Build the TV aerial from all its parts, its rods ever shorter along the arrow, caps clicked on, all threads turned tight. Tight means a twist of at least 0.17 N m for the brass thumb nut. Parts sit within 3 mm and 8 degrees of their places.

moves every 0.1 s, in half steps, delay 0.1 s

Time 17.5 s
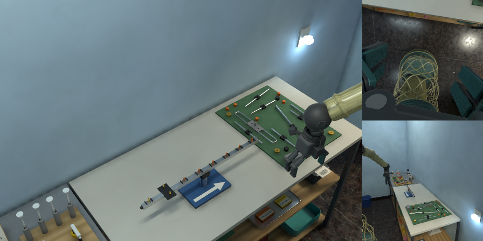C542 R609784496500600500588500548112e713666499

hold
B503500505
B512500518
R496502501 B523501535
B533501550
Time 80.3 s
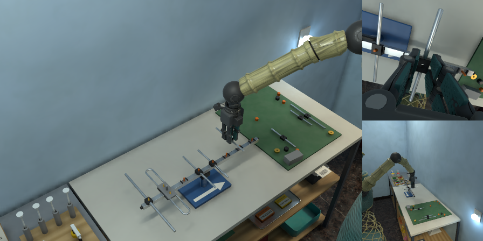C542 R551813563500600500579500561021e653691558

R500498500
R496504491
R491518474
R488530463
R486536461499498502500
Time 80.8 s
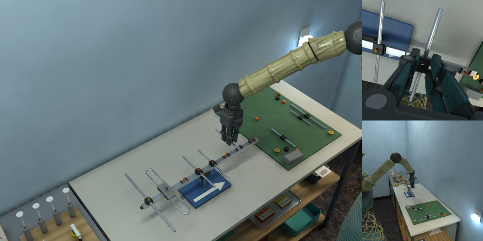C542 R550816560501600500579500561021e649691557

R490534470e478512498
R496526486e485512502
R499520496e491510504
R501520498e491508504
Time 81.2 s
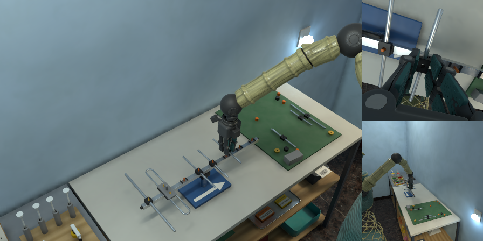C542 R548822555500600500579500562021e646693556

R500522500e489510503
R500524500e488512505
R500520500e491510504
R500510500e494504500
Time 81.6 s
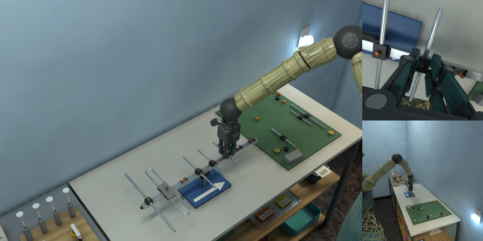C542 R548827555500600500579500562021e644695557

Re496506501
hold
hold
R500506500
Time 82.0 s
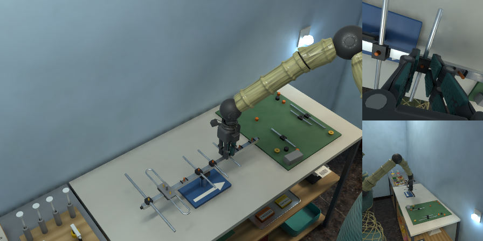C542 R548827555500600500579500562021e643695557

R498502499
hold
hold
R499500498
R499500498
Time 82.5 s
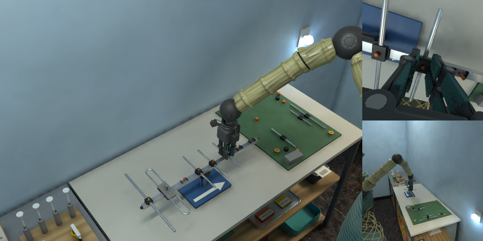C542 R548827555500600500579500562021e643695557

R499504498
R500506500
hold
hold
hold
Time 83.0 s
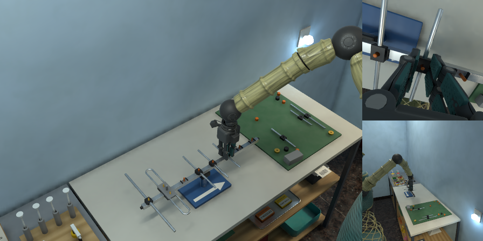C542 R548828555500600500579501562021e643696557

R501500498500500500514
hold
hold
hold
R500488500
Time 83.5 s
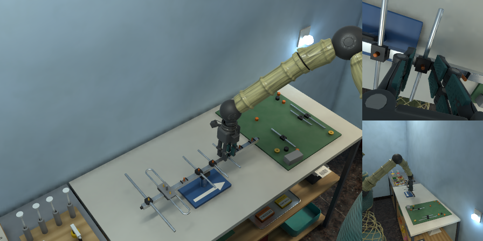C542 R548828554500600500579501562035e643696557

R500466500
R512446510e535478502
R536440525e559476511
R562456545e574480519
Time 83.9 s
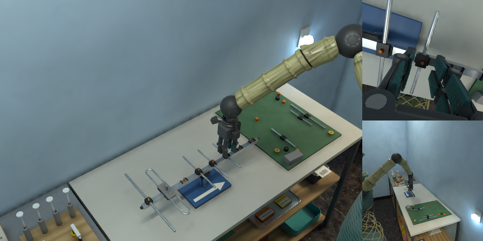C542 R550820556499600500579501562035e651691557

R579484558e580490527
R585504565e578500531
R587514565501502498500e576506531
R585518565e573510530
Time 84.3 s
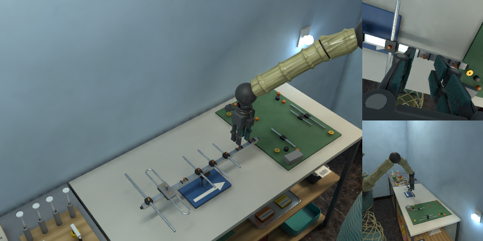C542 R567817569499600500579501561035e669690564

R586524563e571512529
R584530562e567514528
R582534561e563518527
R582538561e561522526
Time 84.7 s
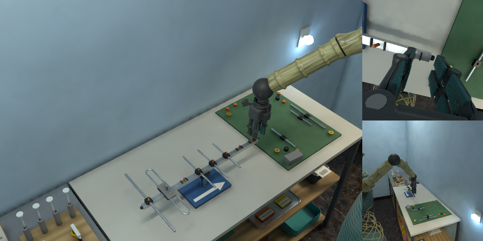C542 R586823583499600500579501561035e685694570

R583544560e557526525
R579546558e553528524
R577550558e552530523
R577552558e550532523
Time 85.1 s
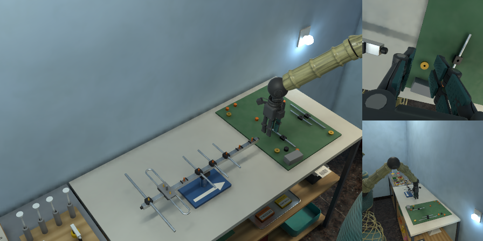C542 R604832597499600500579501561035e698701576

R576552555e546534522
R563546548e539530518
R546534534e526522512
R528520519e515512506
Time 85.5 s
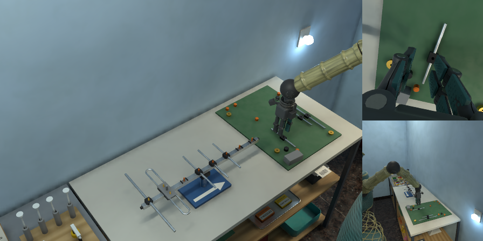C542 R619843609499600500579501561035e707707580

R511506505
hold
R498498499
hold
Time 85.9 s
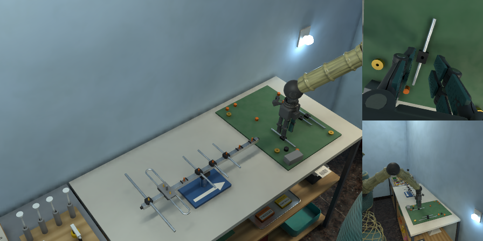C542 R622845610500600500579500561035e708708581

hold
R501514498500502500500
R501528498
R500534500
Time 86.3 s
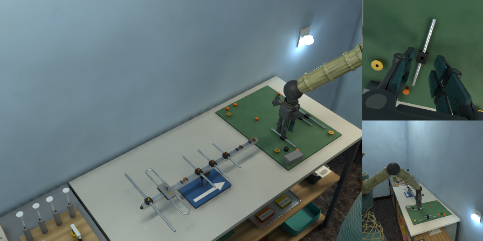C542 R622847610500600500580500560035e706709581

R498530499
R499528498e489514509
R499522498e491514508
R500514500e494508505
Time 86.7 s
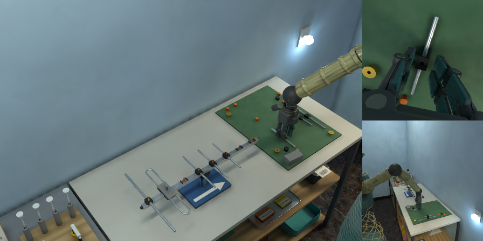C542 R622854610500600500580500560035e703712583

Re498502501
hold
R501496498500500500465
hold
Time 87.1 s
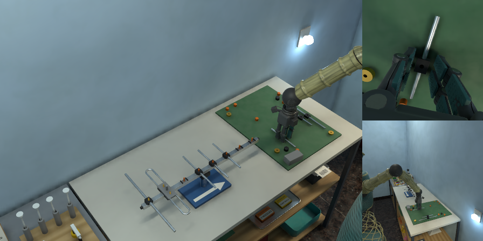C542 R622855610500600500580500560035e703712584

hold
hold
R498500499
hold
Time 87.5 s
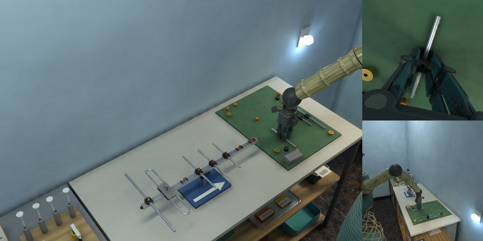C542 R622855610500600500580500560021e703712584

hold
R499478498
R493456494e514480487
R474442482e501474484
R451438469e480468482
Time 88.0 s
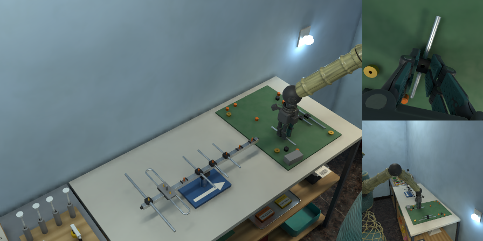C542 R621849609499600500580501560021e704708581

R433440458501500498500e462466479
R423442450e452466478
R421442450e450468477
R421440450e452470478
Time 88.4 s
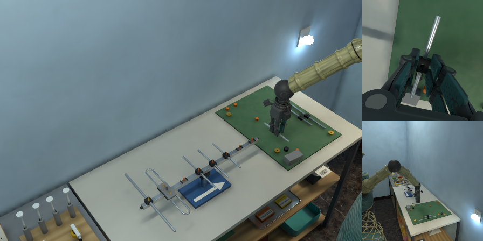C542 R605836600500600500580499560021e694700576

R421442450e452472478
R421444450499498502500e451474475
R419446449e449476475
R418448447e445480474
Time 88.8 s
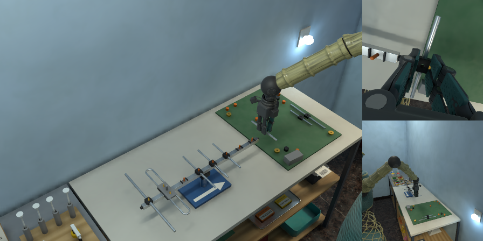C542 R588823589500600500579500561021e683694570

R418452447e441482474
R419460449e443486475
R435474458e451492482
R455486470e464498487
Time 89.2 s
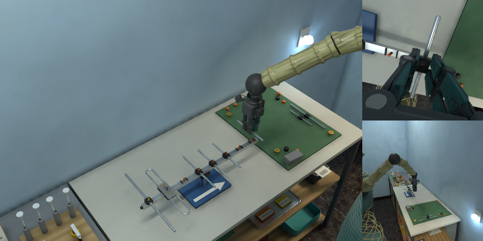C542 R570814577500600500579500561021e670691565

R479494486
R495498496
hold
R500500500
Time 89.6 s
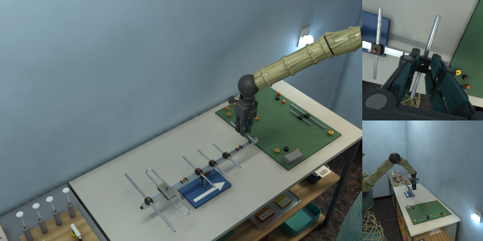C542 R566813575500600500579500561021e668691564

hold
R498504493
R492514479
R487526465500498500500
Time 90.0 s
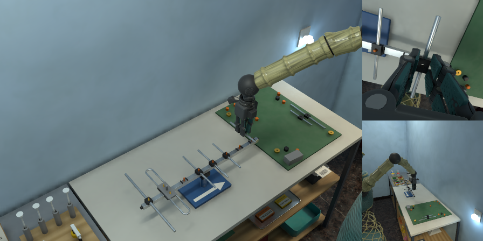C542 R566814574500600500579500561021e666691563

R485534460
R489536468
R494530484
R498522493e491512508
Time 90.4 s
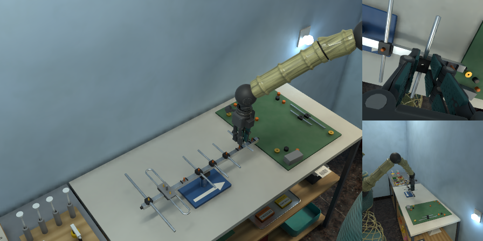C542 R563821566500600500579500562021e660691562

R501518498
R500520500
R500524500
R500524500
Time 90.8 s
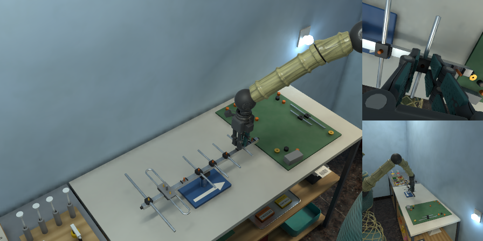C542 R563826566500600500579500562021e658694563

hold
R501502498
hold
hold
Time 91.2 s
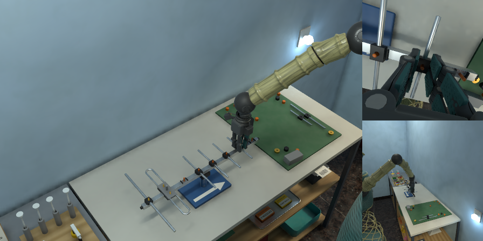C542 R563828566500600500579500562021e657694563

R500500500500500500514
hold
hold
hold
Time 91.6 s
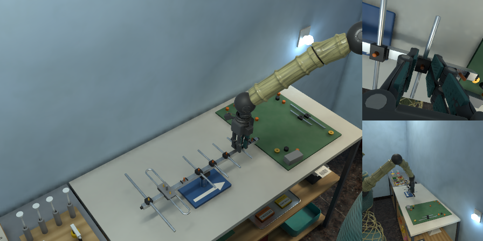C542 R563828566500600500579500562035e657694563

R500492500
R500472500
R503454505
R509442519e539488503
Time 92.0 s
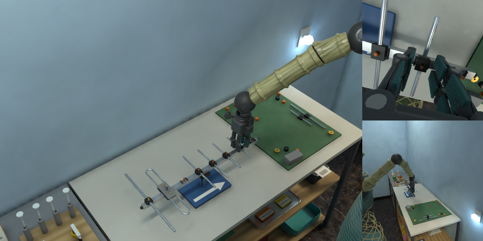C542 R563824566500600500579500562035e660692562

R519452543e546498515
R529486571e540514526
R535518587e534528535
R536532592e531536538
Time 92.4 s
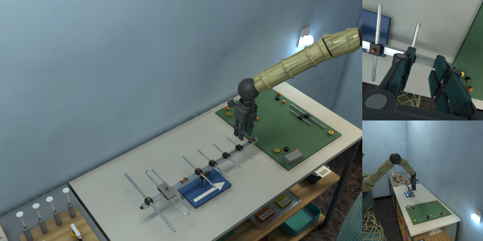C542 R568818578499600500579500562035e669694567

R536532590e527536537
R537532588e523536534
R537536588e522538533
R535538587e520540533
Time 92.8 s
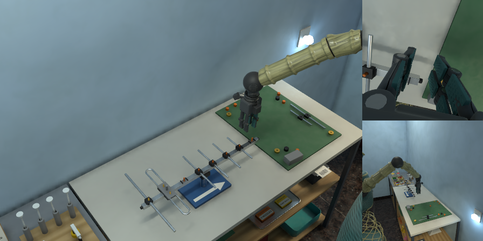C542 R576825598500600500579501562035e675703576

R535538587e518540530
R535538585e518542530
R535538585e516544530
R535538585e513544527
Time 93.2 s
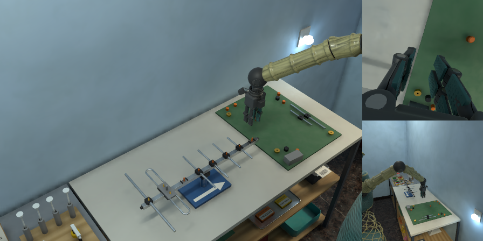C542 R584834618500600499579501562035e680712583

R536538583e511546526
R534536583e509546526
R533534574e508542523
R524526555e504532516
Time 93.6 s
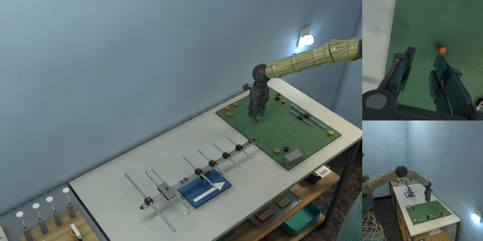C542 R591842637500600499579501562035e682723588

R513514533502502499500e502520509
R504504514e499508504
Re498498499
hold
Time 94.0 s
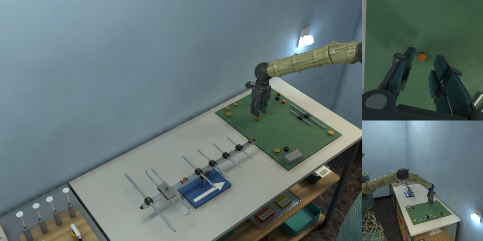C542 R594845644500600500579500561035e682725590

hold
hold
hold
R499496498
hold
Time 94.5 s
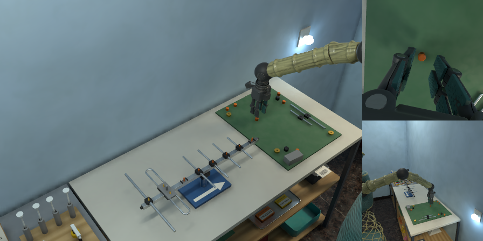C542 R594845643500600500579500561035e682725589

hold
hold
R498516499500500500495
R498532499
R498538499
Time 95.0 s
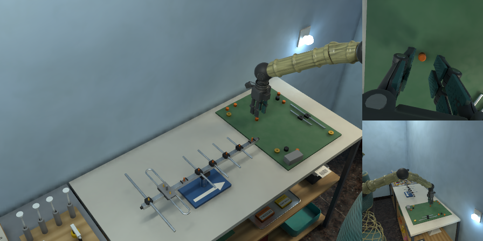C542 R594847643500600500579500561031e681727590

R501534498
R501530498
R501526498
R500514500
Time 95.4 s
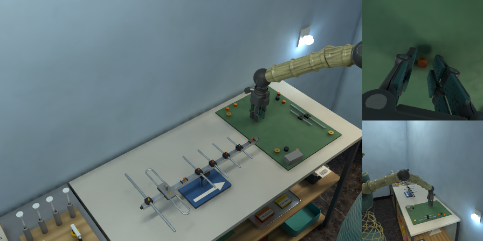C542 R594855643500600500579500561030e679730591

hold
hold
R499498498500500500470
hold
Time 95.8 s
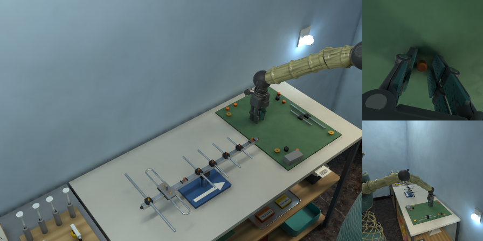C542 R594856643500600500579500561030e679730591

hold
hold
hold
hold
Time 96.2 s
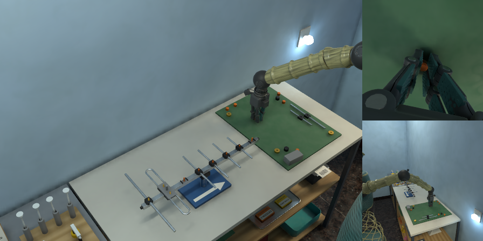C542 R594856643500600500579500561012e679730591

R499478498
R498456491e516480494
R488442469
R476444445
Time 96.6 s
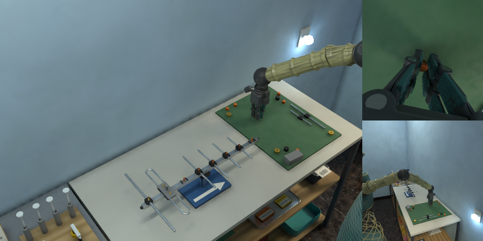C542 R593849640500600500579500561012e681726589

R465444427
R462446416e491450474
R461448414
R461450412
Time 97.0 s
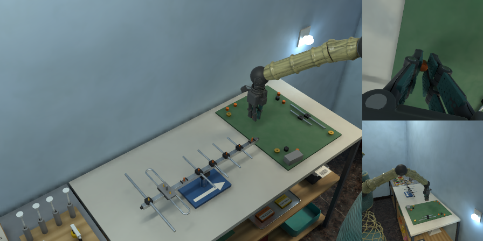C542 R585837623500600501579499561012e678714583

R461450412e486454469
R459448411e486458469
R461450412e482458468
R461452412e478458467
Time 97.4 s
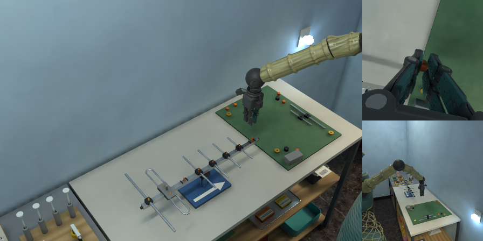C542 R577826604500600501579499561012e675703576

R459454411e477460466
R458456409e475462464
R460460409e473464463
R461468412e471468464
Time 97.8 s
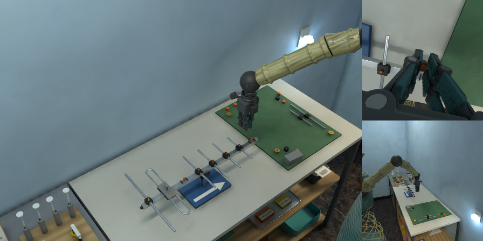C542 R568816584500600501579499561012e669694567

R469478428e475478472
R479490452
R488498476
hold
